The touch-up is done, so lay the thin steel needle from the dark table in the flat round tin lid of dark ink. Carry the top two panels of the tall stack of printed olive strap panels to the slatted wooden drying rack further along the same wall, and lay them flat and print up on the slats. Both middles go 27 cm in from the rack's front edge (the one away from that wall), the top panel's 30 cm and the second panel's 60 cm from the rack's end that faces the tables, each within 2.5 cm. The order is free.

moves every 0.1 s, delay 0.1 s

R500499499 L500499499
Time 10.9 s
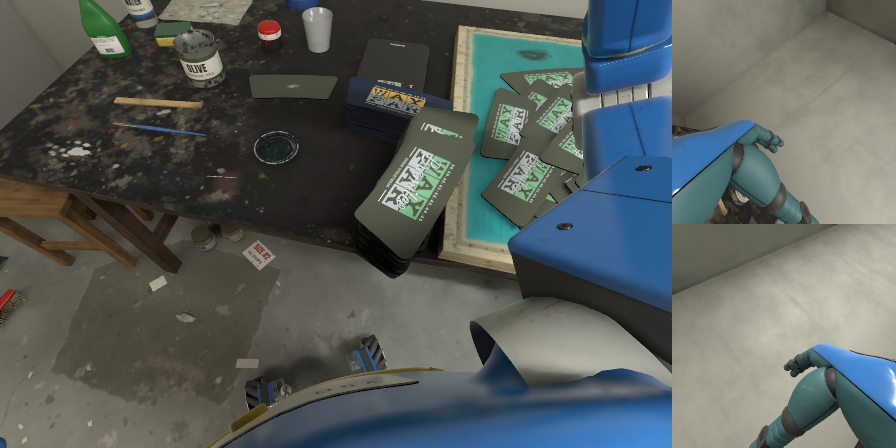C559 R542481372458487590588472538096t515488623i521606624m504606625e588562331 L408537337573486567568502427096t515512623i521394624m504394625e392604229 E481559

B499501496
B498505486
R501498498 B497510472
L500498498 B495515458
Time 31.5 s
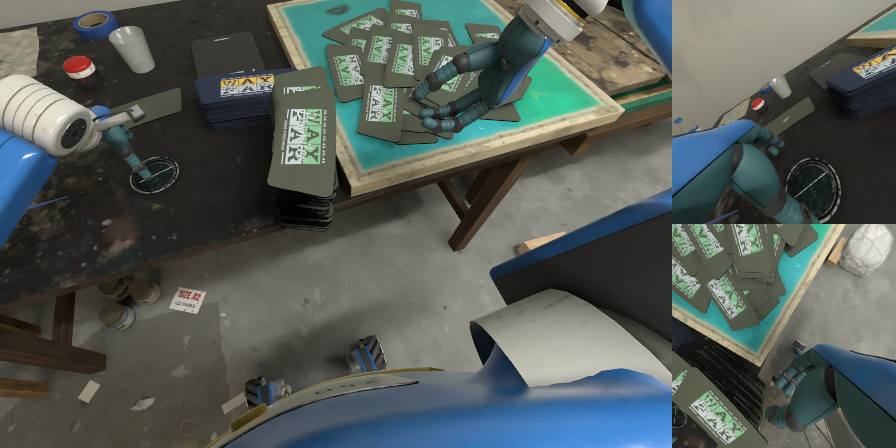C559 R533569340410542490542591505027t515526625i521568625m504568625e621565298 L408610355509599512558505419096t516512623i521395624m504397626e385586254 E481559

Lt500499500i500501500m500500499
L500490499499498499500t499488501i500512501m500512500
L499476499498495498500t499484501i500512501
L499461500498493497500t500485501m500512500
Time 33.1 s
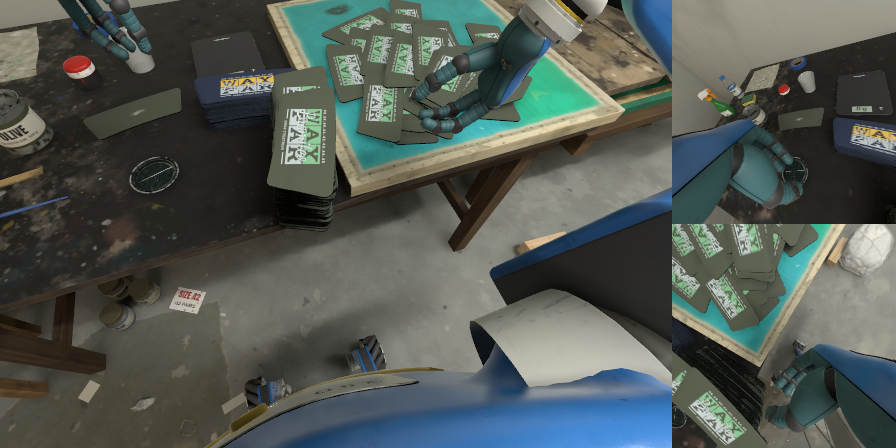C559 R533569340410542490542591505027t515526625i521568625m504568625e621565298 L435562361529596502589473463024t515473624i521434626m504434625e396541286 E481559

L552504511496488494500t500499500e536474521
L552504511496488494500e539473518
L553504511496488494500e544475517
L552503511496489494500e547478515
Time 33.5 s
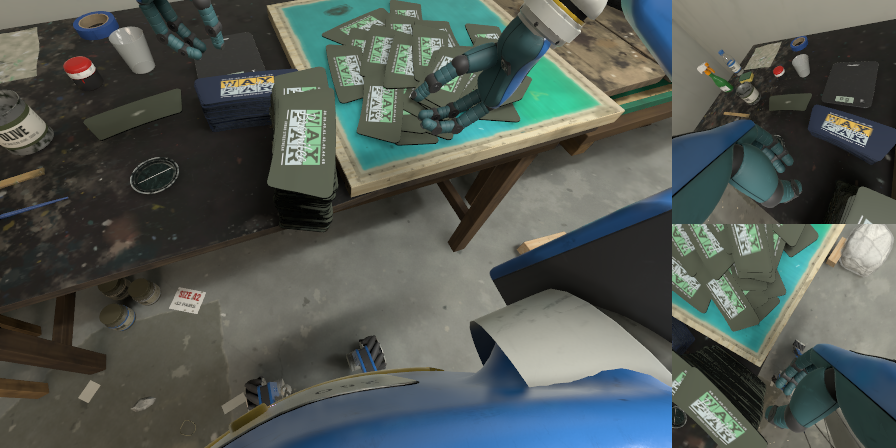C559 R532570340410542490542591505027t515526625i521568625m504568625e621565298 L458564367537593501591464482022t515472624i521435626m504435625e412529295 E481559

L553503511496489495500e552486514
L552504511497488495500e555496513
L551506510497488495500e558500510
L539511508497491495500e548502506
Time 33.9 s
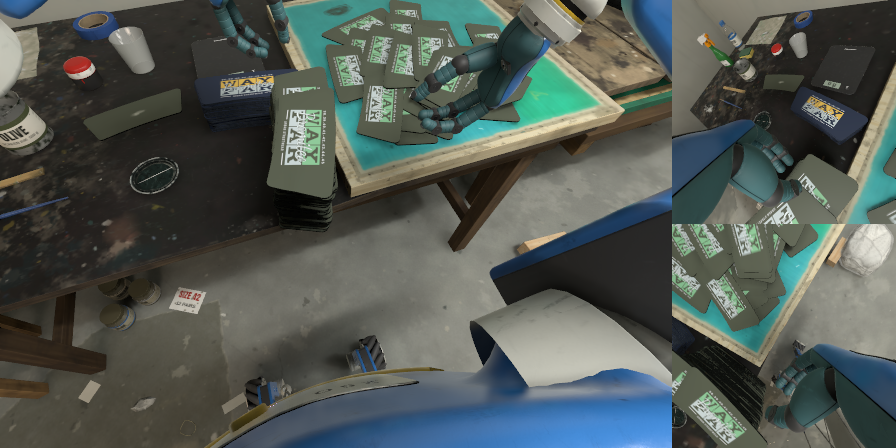C559 R532570340410542490542591505027t515526625i521568625m504568625e621565298 L481566372544590503590456500022t515472624i521435626m504435625e433523301 E481559

L523518504499495497500
L509524501
L501525499500499499500
L499520499
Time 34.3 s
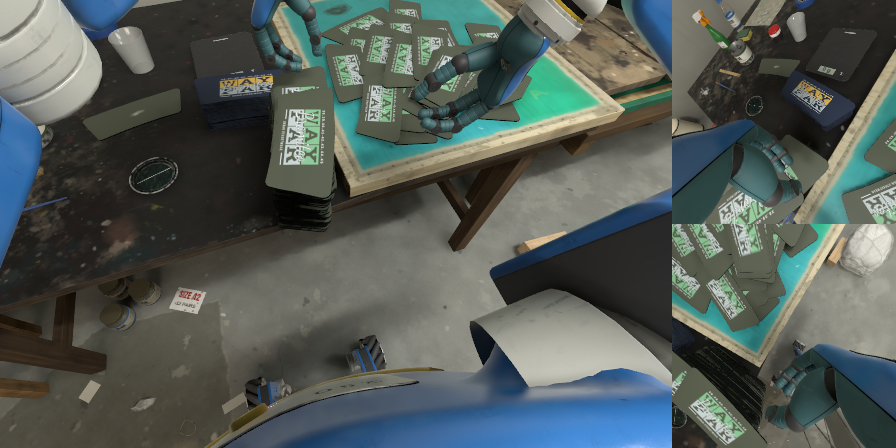C559 R532570340410542490542591505027t515526625i521568625m504568625e621565298 L490575374546589504588454507022t515472624i521435626m504435625e445526303 E481559

L499512499
L499507498
L499505498
L499503498
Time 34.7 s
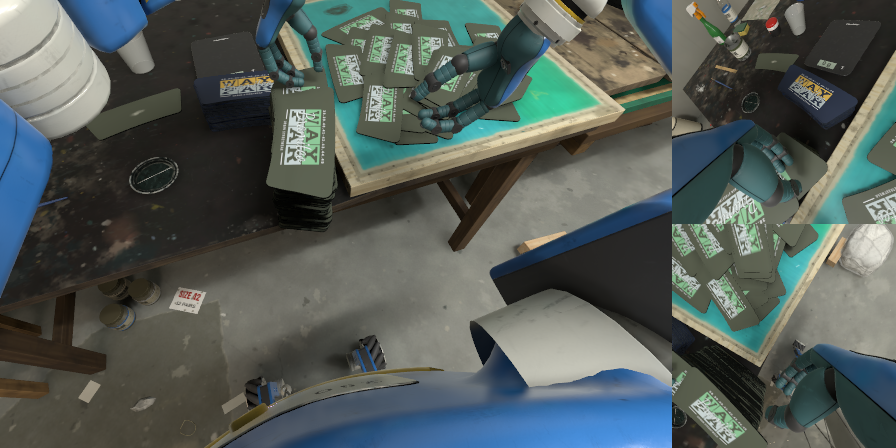C559 R532570340410542490542591505027t515526625i521568625m504568625e621565298 L490581375547588504588453507022t515472624i521435626m504435625e445530304 E481559

Li500499500
hold
Li500498500
Li500497500
L500499497
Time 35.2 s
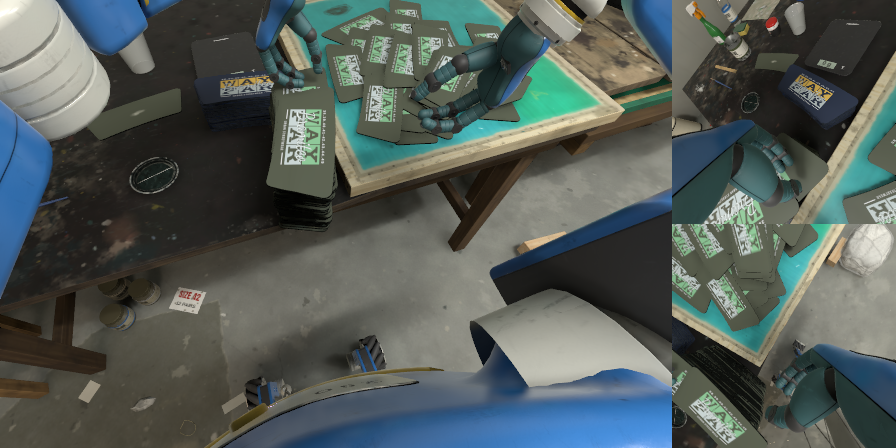C559 R532570340410542490542591505027t515526625i521568625m504568625e621565298 L490581375547588504588453507021t515472624i521436625m504435625e444530304 E481559

L500497494
L500497491i500497501
L500498489i500499501
L499498487
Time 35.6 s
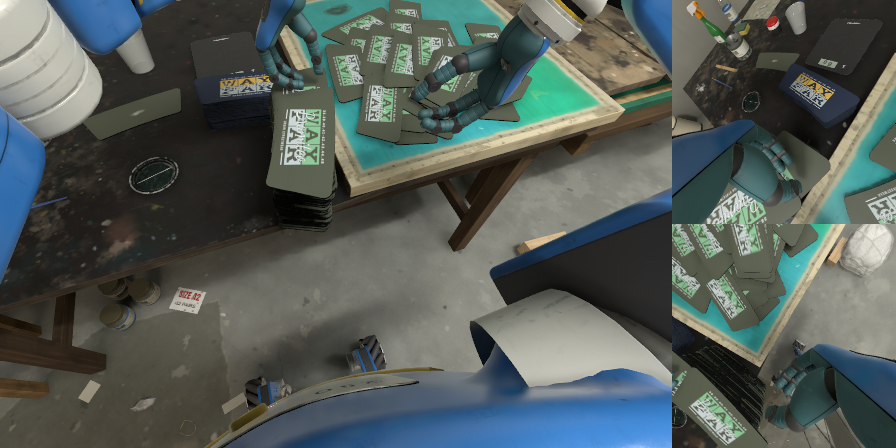C559 R532570340410542489542591505027t515526625i521568625m504568625e621565298 L490581373547588504588453507022t515472624i521434625m504435625e442530304 E481559

L499499486
L499499487
L499499489i500500499
L499498492
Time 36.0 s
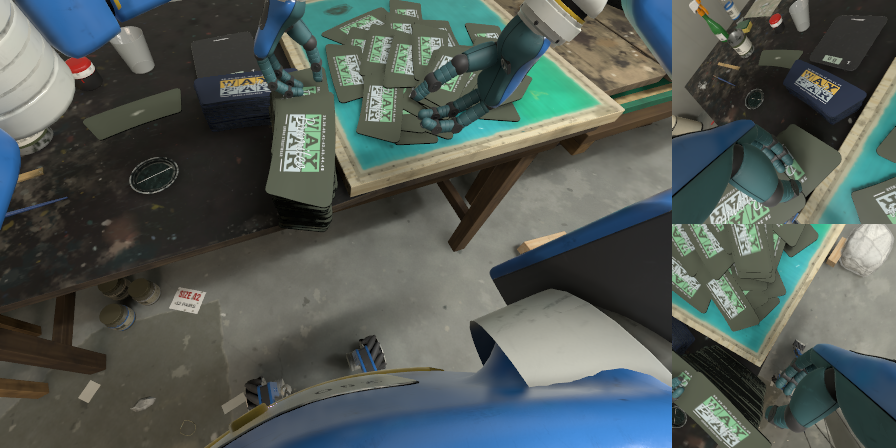C559 R532570340410542490542591505027t515526625i521568625m504568625e621565298 L490581368547588504588453507022t515472624i521435626m504435625e437530303 E481559

L499497495
L498495496
L495494496i500500501
L491494493e492493498
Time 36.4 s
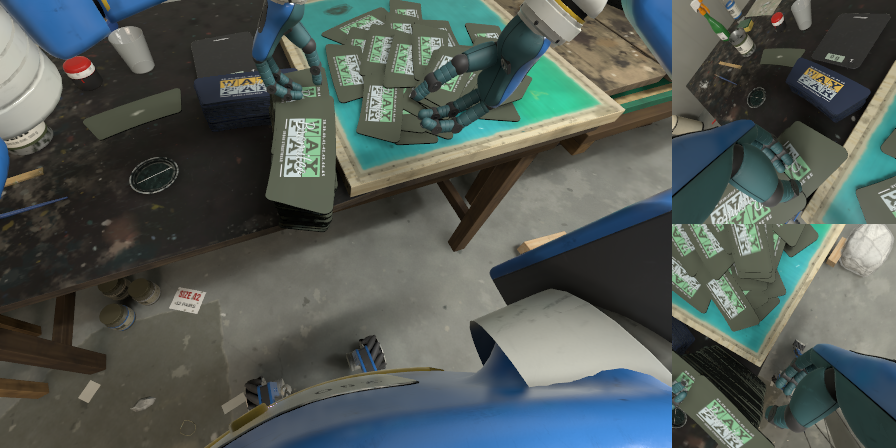C559 R532570340410542490542591505027t515526625i521568625m504568625e621565298 L490580366547588504588453507022t515472624i521435625m504435625e435530303 E481559

L486495488e483495496
L482497480e474498494
L480499473
L480499471
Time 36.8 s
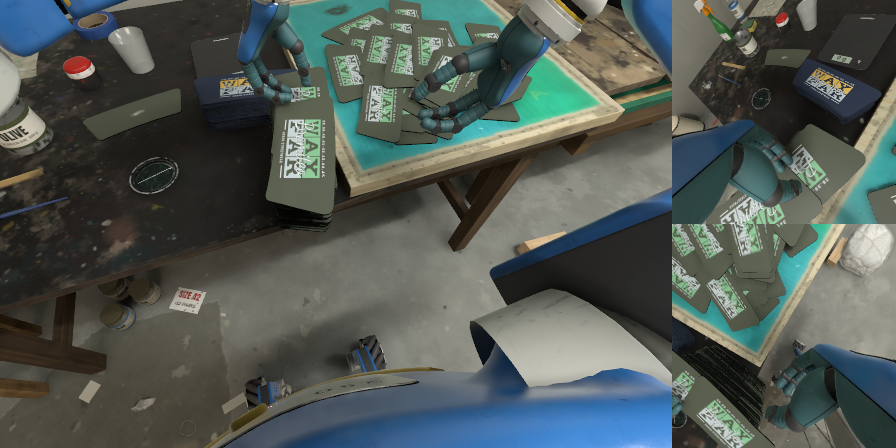C559 R532570340410542490542591505027t515526625i521568625m504568625e621565298 L485579361547588504588453507022t515472624i521435626m504435625e427528301 E481559

L482499473
L488502479
L494505488
L498505495
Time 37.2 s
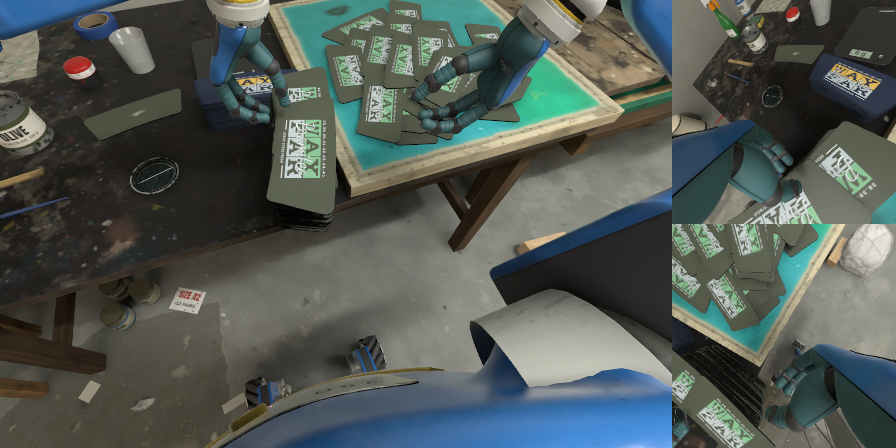C559 R532570340410542489542591505027t515526625i521568625m504568625e621565298 L478580351547588505588453507022t515472624i521435626m504435625e415528297 E481559

hold
hold
hold
L500499499
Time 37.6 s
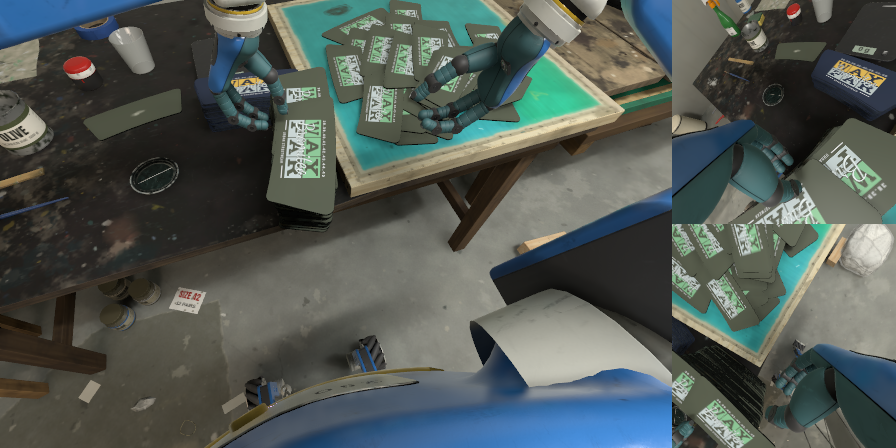C559 R532570340410542490542591505027t515526625i521568625m504568625e621565298 L477581350547588504588453507022t515472624i521435626m504435625e414529296 E481559

L502499499
L505499498
L507499497
L508499497
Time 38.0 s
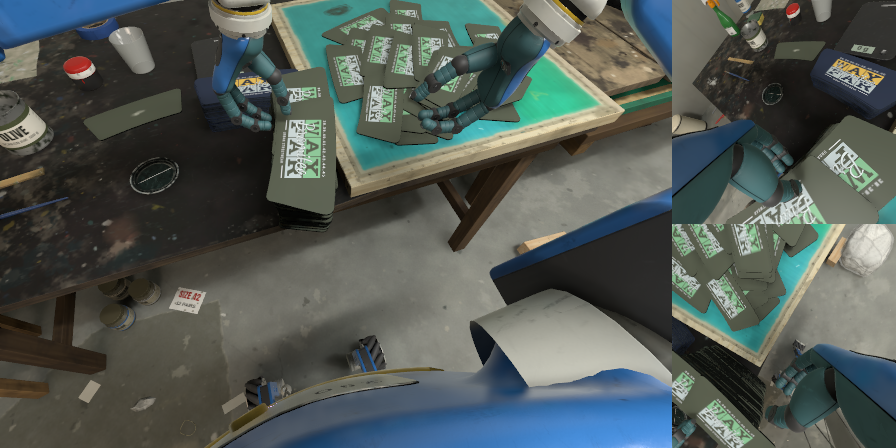C559 R532570340410542490542591505027t515526625i521568625m504568625e621565298 L479581349547588504588453507022t515472624i521435626m504435625e415529297 E481559

L509498497
L509498497
L508498498
L505499498
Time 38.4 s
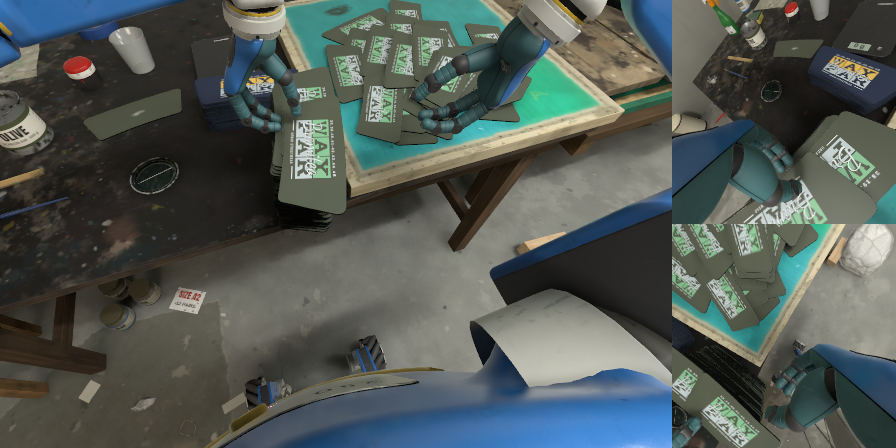C559 R532570340410542490542591505027t515526625i521568625m504568625e621565298 L483581349547588504588453507022t515472624i521435626m504434625e417529298 E481559

hold
hold
L499499499
L500499499
L503499498
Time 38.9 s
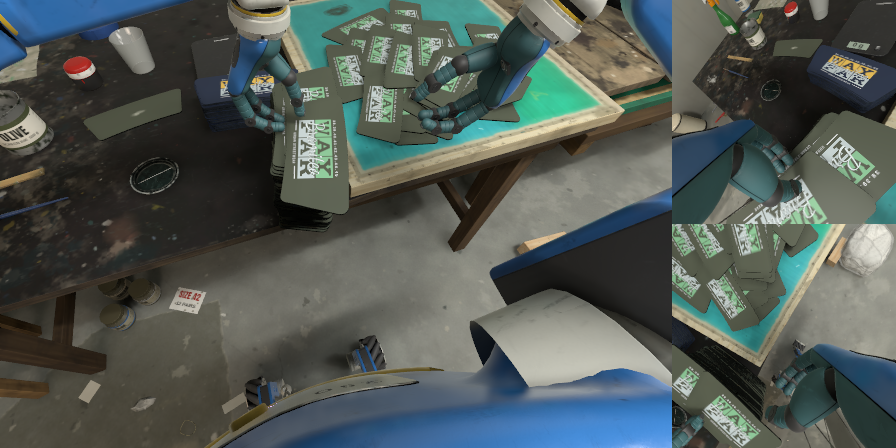C559 R532570340410542490542591505027t515526625i521568625m504568625e621565298 L484581349547588504588453507022t515472624i521435626m504435625e418529298 E481559

L507499498i500500499
L509499498
L509499497
hold
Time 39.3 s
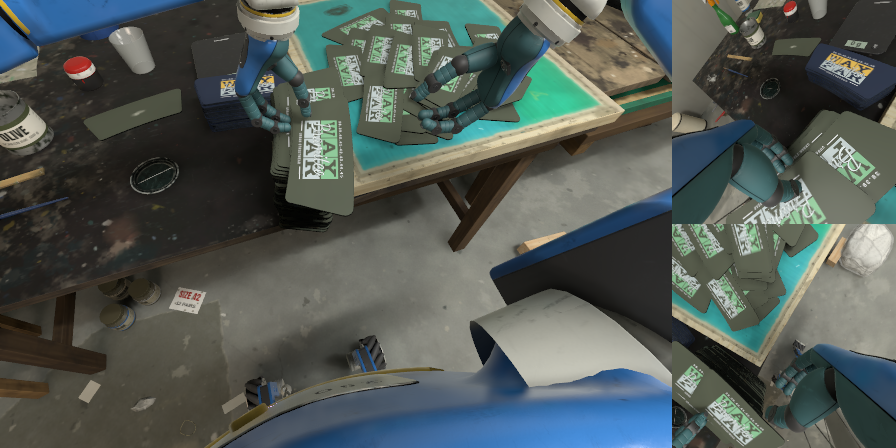C559 R532570340410542490542591505027t515526625i521568625m504568625e621565298 L487581348547588504588453507022t515472624i521434625m504435625e420529299 E481559

hold
hold
L491492497501500497500t500503500i500498500m500497500
L483486494501500494500m500496500
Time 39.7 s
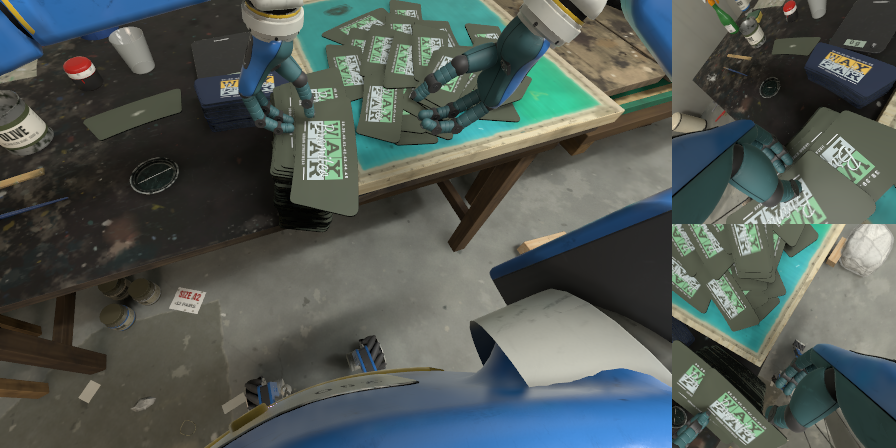C559 R532570340410542490542591505027t515526625i521568625m504568625e621565298 L487581348547588504588453507022t515472624i521434625m504435625e421529299 E481559

L477485487501499489500t500502500i500498501m500497500
L477489478501499484500m500499500
L481495469502498479500e447515469
L486502462503498476500
